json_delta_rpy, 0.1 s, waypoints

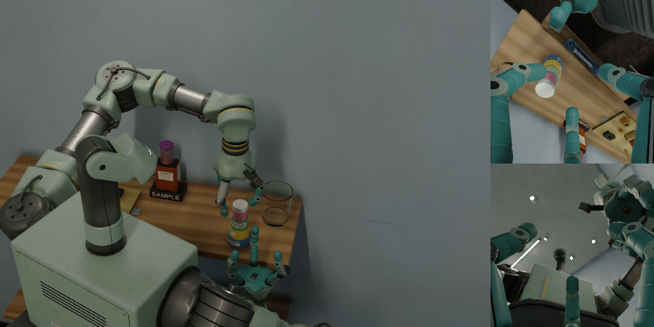R 374 -101 156, 0 0 100, -6 100 0, 88, tips 0 -52 146, 46 26 146, -45 26 147. L 437 1 201, 0 0 -100, -100 -6 0, 67, tips 0 42 146, 36 -21 146, -36 -21 146. Base. Camera -537 -597 1165, 69 40 -60, 53 -85 3

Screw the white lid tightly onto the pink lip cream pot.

{"done": true}
